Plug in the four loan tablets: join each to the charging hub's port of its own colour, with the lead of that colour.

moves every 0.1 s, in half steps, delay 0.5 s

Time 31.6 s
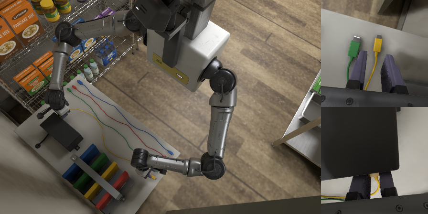C566 R389806372493599492422500563017e404734452 L512807294530593480445500417026e578757295

L500526489
L497516492
hold
L495502491
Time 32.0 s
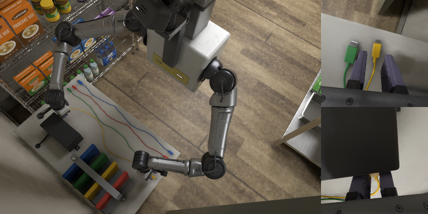C566 R389806372493599492422500563017e404734452 L513812292530593481445500416026e580758295

L495502491500500500474
hold
hold
hold
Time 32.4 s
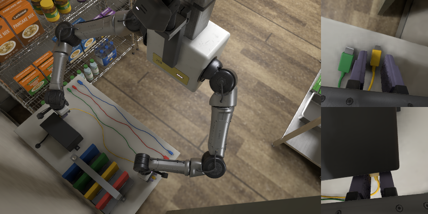C566 R389806372493599492422500563017e404734452 L514816291530593481446500416026e580759296

hold
L497502497
hold
hold
hold
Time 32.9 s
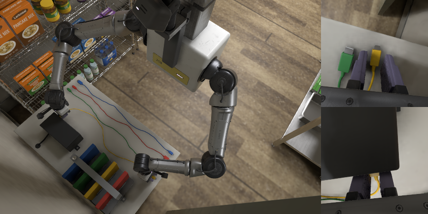C566 R389806372493599492422500563017e404734452 L514816291530593481446500416023e580759296

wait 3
R495498491497502503513 L496498499
R501498498 L495492502
L493480506500506500500
R502500501 L491470512500514500500
L489468517500526500500
L484470517500534500500e493482486
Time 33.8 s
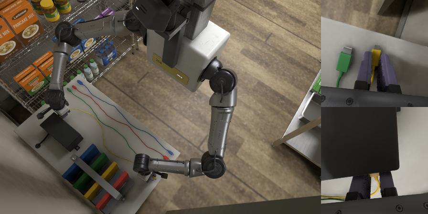C566 R389806372493599492422500563017e404734452 L514816290530593481446500416013e580759296

R501496503 L479474520500538500500
R502490505 L477476521500540500500
R505480509497506501500 L476478523500540500500
R507472516494514504500 L474480522500538500500
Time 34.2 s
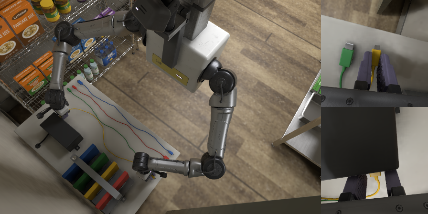C566 R389806372492599491422500563030e404734453 L512811292529593479440500420013e580758295

R509470521493526508500 L471484523500538500500
R509474525492532510496 L471486525500538500500
R510480530491536512500 L471488523500538500500e479486494
R510486534491538512500 L471488523500538500500
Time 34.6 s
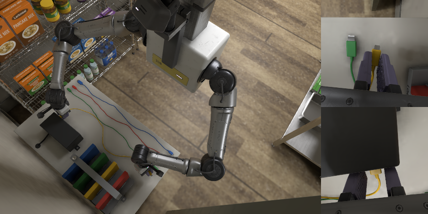C566 R389804373492599490423500563030e404733455 L508806296522593471420500440013e577755293

R510490534492538510500 L470490522500540500500
R509492536494538510500 L469492524500540500500
R509496538496538511500 L469492524500538500500
R509498538496538511500 L469492524500538500500
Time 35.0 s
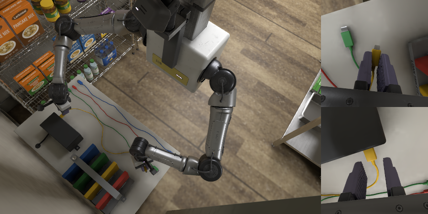C566 R391798377484598487436500577030e404730462 L502802301513593466407500464013e573752292

R508502540496536509500 L469492524500538500500
R508504540497536507500 L467492523500538500500e478484496
R508506540500538506500 L465492523502538501500e476484495
R506506539500538506500 L466494521500540500500e478486496
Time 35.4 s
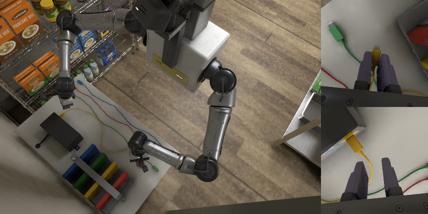C566 R393796385473595488460500591026e405729469 L496800306503593464400500492013e569751292

R503508540500538504500 L465494518500540500500e479488498
R501510541501538503500 L463494517500538500500e479486498
R499512540501538503500 L461496510502538501500
R498514538500536500500 L462498504500538500500
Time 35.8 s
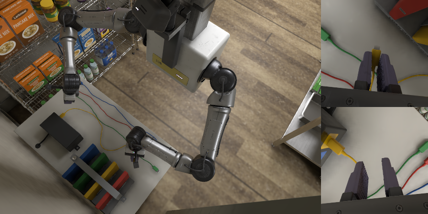C566 R395797393464593494485500599026e407728473 L489799311493593464402500519013e564748291

R494516536500536500500 L467500496500530500500
R490520535501538498500 L474502490500522500500
R485520531499538497500 L486502488
R484522528499538497500 L493500491
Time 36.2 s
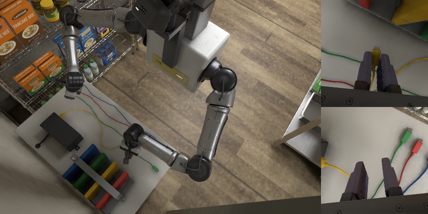C566 R396798401461592505513500599026e408729476 L481797315484593468411500546013e560745291

R486520525499536497500 L497500497
R488518519497536497500
R491512512497528497500
R493508506499520497500
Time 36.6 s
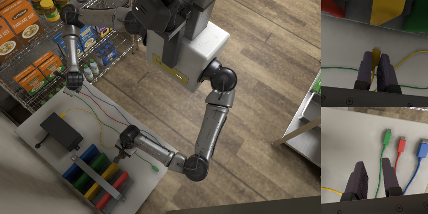C566 R394802409464592515539500592026e408729478 L475798314478593472422500563013e558743290

hold
R500502500500504500500
hold
hold
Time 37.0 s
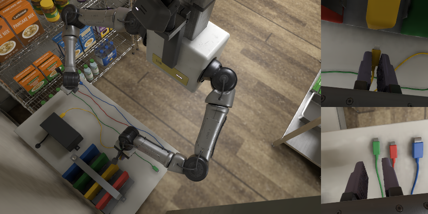C566 R391806413471593522562500579026e409730478 L475798313478593472422500563013e558743290

L501502492
L500502485
L499502480
L497500481
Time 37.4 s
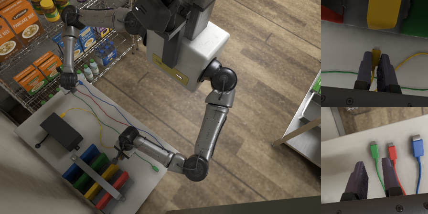C566 R391807414473593524567500574026e409731477 L475798313478593472422500563013e558743290

L495500485
L492500488
L491500490
L492500493
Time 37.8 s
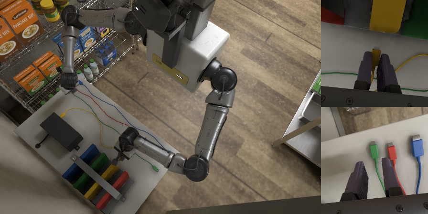C566 R391807414473593524567500574026e409731477 L475798311478593472422500563013e558743290

L494500493
L494500493
L493500491
L492500488
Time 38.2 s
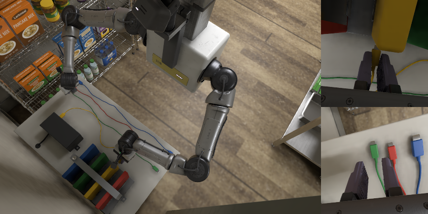C566 R391807414473593524567500574026e409731477 L473798308478593472422500563013e558743290

L490500487e494492498
L489500485
L487500484
L488500482
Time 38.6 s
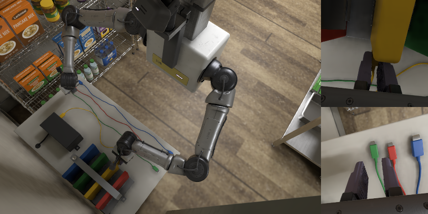C566 R391807414473593524567500574026e409731477 L472798307478593472422500563013e557742290

hold
L488500482
hold
hold
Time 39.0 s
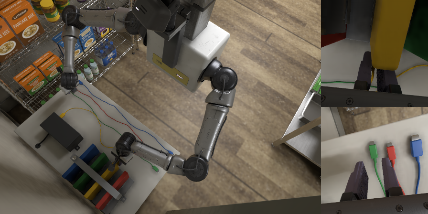C566 R391807414473593524567500574026e409731477 L472798306478594473422500563013e557741290

R484510502
R475524507
R475534507
R483534500
R491526496
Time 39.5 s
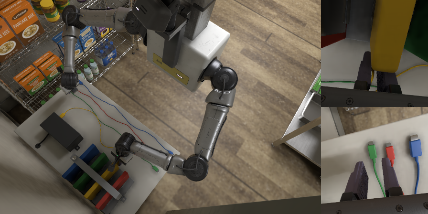C566 R391807414474593524567500574026e409731477 L472798306479594474422500563013e556741290

R493516495
R493506495
hold
R493500495499502502474
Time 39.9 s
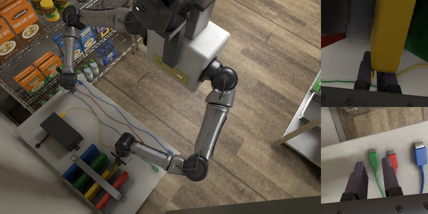C566 R388813417474593524567500574026e409733477 L472798306479594474422500563013e556741290

hold
hold
R495500496500500500500
hold
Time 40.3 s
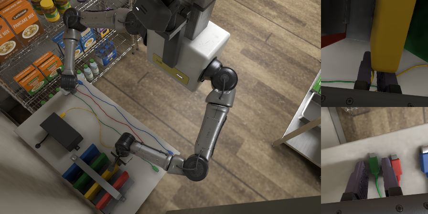C566 R388816417474593524567500575026e409734476 L472798306479594474422500563013e556741290

hold
hold
hold
hold
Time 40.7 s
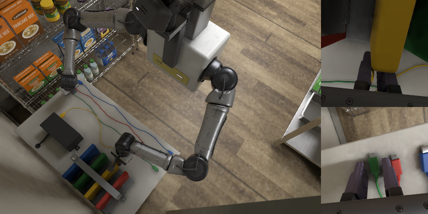C566 R388816417474593524567500574020e409734476 L472798306479594474422500563013e556741290

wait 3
R497488492 L493500491497500503513
R500472489 L499500497
R510444480500494500500 L500500500
R524426473500484500500e490468503
R540428460500474500500
R549440448500468500500 L504498501
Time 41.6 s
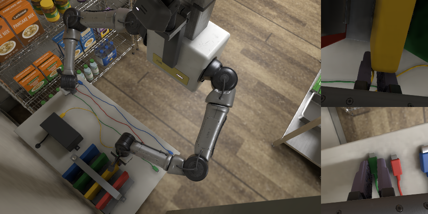C566 R388815417474593524567500574013e409734477 L472798306479594473422500563013e556741290

R558460437500462500500 L505488504
R562478432500462500500 L513474505
R565492429500462500500 L536454502499498502500
R567498425500462500500 L561440492497494501500
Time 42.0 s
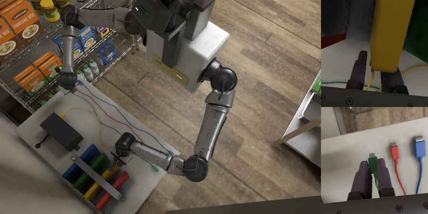C566 R392802411471593521559500581013e408728477 L471798306478594472422500563026e557742290

R567500425500462500500 L581448474497490503500e574468471
R567500425500462500500 L590462465497486503500e586468474
R566502427500462500500 L594476458497484503500
R568502428500462500500 L593480455495484502500
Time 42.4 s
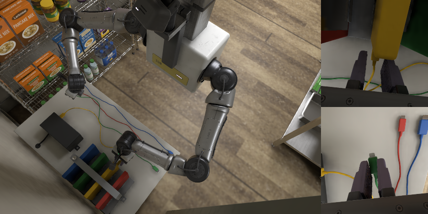C566 R404796397466593512535500594013e407732469 L475793307477593472422500562026e560740288

R568500428500462500500 L595482452495486502500
R566500427500464500500 L594482454495486502500
R566500427501464498500 L594482454495484502500e598468503
R568500428501462498500 L594482454495484502500
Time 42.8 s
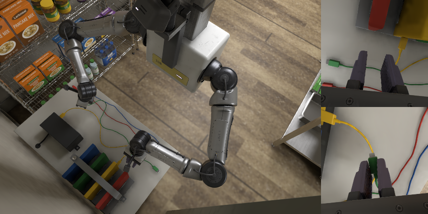C566 R418796382464593503509500600013e407739456 L493784301478592468417499555026e577734283

R568500428500462500500 L592480453495484502500
R568500428498462499500 L594482454496484500500
R568500428498462499500 L594482454496486500500
R566500427500462500500 L591482455495486502500
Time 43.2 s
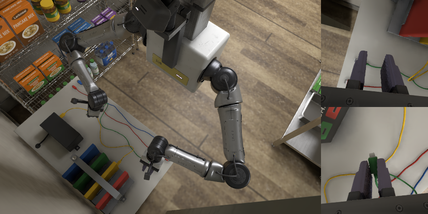C566 R432796366465593494482500598013e408744440 L512780291480590462411500546026e598729282

R566500427500462500500 L581484459495484502500
R566500427500462500500 L567488467496484500500
R559500422500462500500 L546492477496488500500
R549502421500464500500 L529494486497492501500
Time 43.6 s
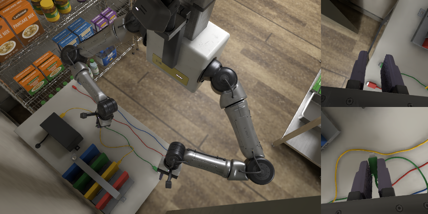C566 R446796351468593484456500590013e412747425 L532776281484589457407500536026e619722286

R529504423498470499500 L514496493
R506506436498480499500
R492506456500490500500
R489504474500496500500
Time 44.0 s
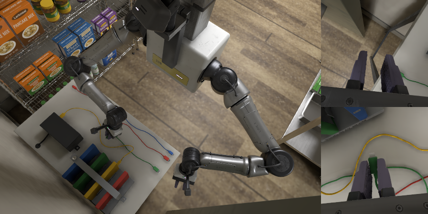C566 R459796336473593476433500574013e419747409 L546773274487587452403500526026e632717292

R493502491
hold
hold
R500500500
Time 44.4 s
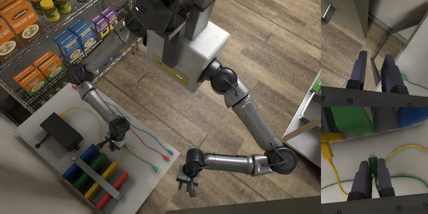C566 R462797322477593472422500563013e423746399 L548773273488587452403500524026e633716293

hold
hold
hold
hold
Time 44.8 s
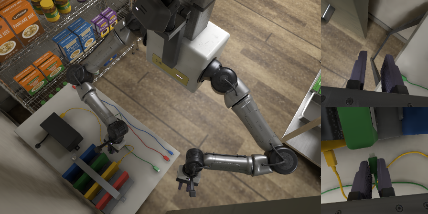C566 R461797321478593472422500562013e423745399 L548773273488587452403500524026e633716293

hold
hold
hold
hold
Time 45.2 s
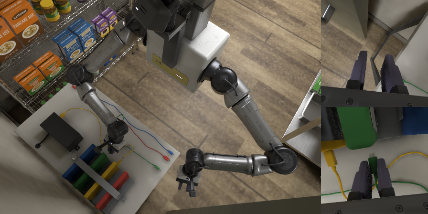C566 R461797321478593472422500562013e423745399 L548773273488587452403500524026e633716293

hold
R495502496
R492502493
R491502490
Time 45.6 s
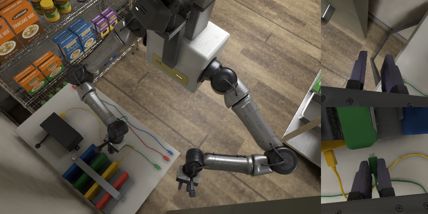C566 R462797321478593472422500562013e423745399 L548773273488587452403500524026e633716293

R491502490
R492502493
R492500493
R494498493
R495500491
R493500491
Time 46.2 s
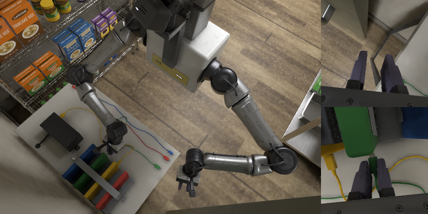C566 R460798319478593472422500562013e423745398 L548773273488587452403500524026e633716293

R490500487
R488500487
R487500484
R484500481
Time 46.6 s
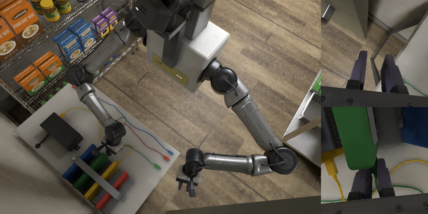C566 R459798318478594472422500562013e423745398 L548773273488587452403500524026e633716293

R482500480
hold
hold
hold
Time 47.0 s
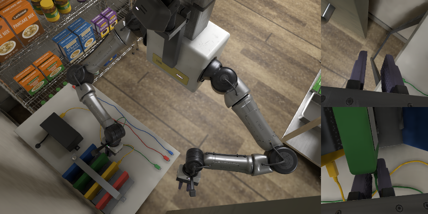C566 R458798318478594473422500562013e423744397 L548773274488587452403500524026e633716293

R493500491497500503513
R498500499
R500500500
R500498500497502501500
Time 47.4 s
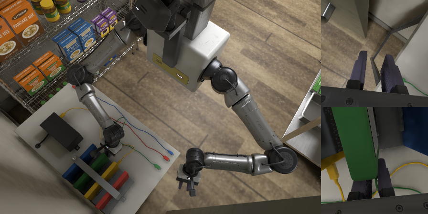C566 R458798317479594473421500562013e423744397 L548773274488587452403500524026e633716293

hold
hold
R501494503
R507486505500498500500
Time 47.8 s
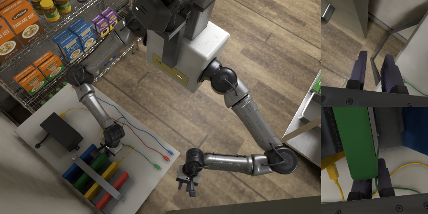C566 R458798317478594473421500562014e423744397 L548773273488587452403500524026e633716293

R516472509497492501500e497496503
R529462509495486502500
R542464504494474504500
R551474497491466505504
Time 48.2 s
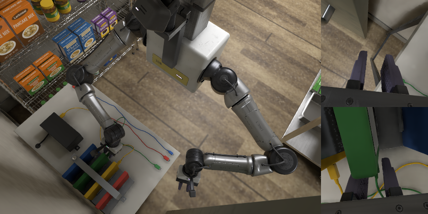C566 R458797317478593472422500562026e423744397 L548773273488587452403500524026e633716293

R557484493490462504500
R559492492490462504500
R559496487490462504500
R560500485492462503500
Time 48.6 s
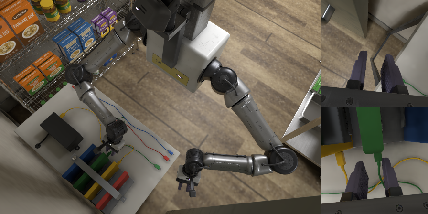C566 R463791318479592467416500554026e422742397 L548773273488587452403500524026e633716293

R560502485493460501500
R561504488494460500500
R561506488494462500500
R559506487494462500500
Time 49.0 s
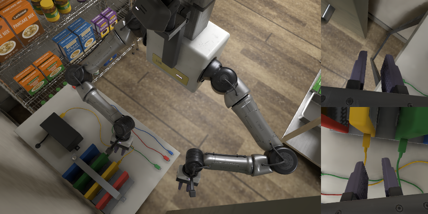C566 R475789317487589456404500529030e424741394 L548773273488587452403500524026e633716293

R558508484496462499500
R555512486498462499500e522504478
R555518486500462500500
R553524485500462500500
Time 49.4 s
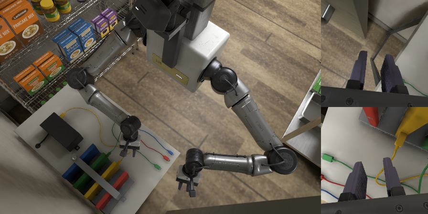C566 R488789314499586450400500501030e427741390 L548773273488587452403500524026e633716293

R552526482500460500500
R548532483502460501500
R542536482504462501500
R537540483504462501500
